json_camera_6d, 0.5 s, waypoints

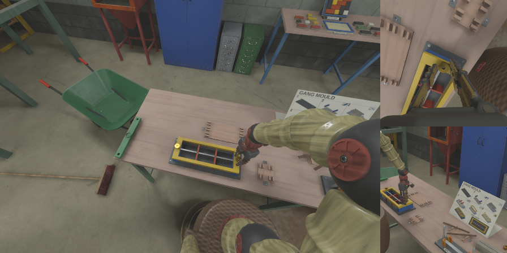R 264 174 806, 0 53 85, 25 82 -51, 37. Base. Camera 871, 0 -53 -85
{"arm": {"position": [0.264, 0.174, 0.806], "rotation": [0.969, -0.209, 0.134, 0.249, 0.823, -0.511], "gripper": 0.037}, "base": [0.000, 0.000, 0.000]}

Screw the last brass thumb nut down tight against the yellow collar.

{"arm": {"position": [0.264, 0.174, 0.806], "rotation": [0.405, -0.776, 0.485, 0.914, 0.346, -0.209], "gripper": 0.017}, "base": [0.000, 0.000, 0.000]}
